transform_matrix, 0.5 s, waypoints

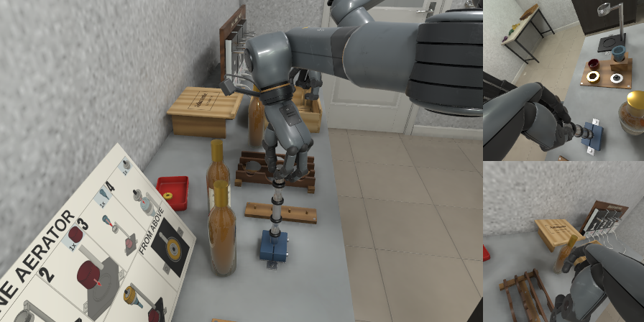R 413 -425 265, 23 12 -97, 44 -90 -1, 23, tips 17 19 108, 26 74 109, 6 44 75, -13 40 66. L 505 -113 234, 12 -13 -98, 61 -77 17, 11, tips 18 -34 123, 24 -55 122, 6 -67 124, -14 -43 56. Camera 586 443 616, -1 -84 -54, -100 1 1
right matrix: 0.868 0.440 0.231 0.413 0.422 -0.898 0.124 -0.425 0.262 -0.010 -0.965 0.265; gripper: 0.023; thumb: 0.017 0.019 0.108; index: 0.026 0.074 0.109; middle: 0.006 0.044 0.075; ring: -0.013 0.040 0.066
left matrix: 0.782 0.611 0.120 0.505 0.623 -0.772 -0.126 -0.113 0.016 0.173 -0.985 0.234; gripper: 0.011; thumb: 0.018 -0.034 0.123; index: 0.024 -0.055 0.122; middle: 0.006 -0.067 0.124; ring: -0.014 -0.043 0.056

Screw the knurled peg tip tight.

right matrix: 0.868 0.439 0.232 0.410 0.421 -0.898 0.124 -0.426 0.263 -0.009 -0.965 0.266; index: 0.026 0.073 0.109
left matrix: -0.129 0.976 0.175 0.494 0.992 0.125 0.031 -0.114 0.009 0.178 -0.984 0.233; gripper: 0.037; thumb: 0.017 -0.020 0.124; index: 0.026 -0.073 0.125; middle: 0.006 -0.072 0.125; ring: -0.013 -0.040 0.065
